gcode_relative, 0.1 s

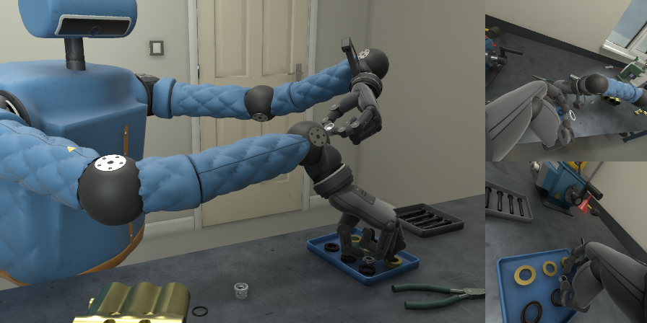R 720 -83 10, 3 1 -100, 100 -3 3, 8, tips 17 29 108, 25 60 109, 6 45 64, -14 43 56. L 625 59 184, -62 -54 -58, -74 64 20, 4, tips 18 -30 108, 25 -55 109, 6 -45 63, -14 -43 56. Camera 757 -779 365, -34 90 -27, 94 35 0

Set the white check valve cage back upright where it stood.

T1 G91 G1 X0.0 Y0.0 Z0.0 A0.0 B0.0 C0.0 S7.9
T2 G91 G1 X0.0 Y0.0 Z0.0 A0.0 B0.0 C0.0 S0.0
